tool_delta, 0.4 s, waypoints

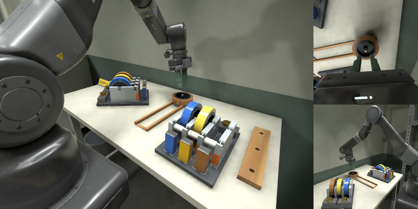R 123 236 655, 15 97 -18, 75 0 66, 26. Base. Camera 331, 0 46 89, 100 -1 0

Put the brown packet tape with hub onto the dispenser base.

R511500501500444500541 B500500500
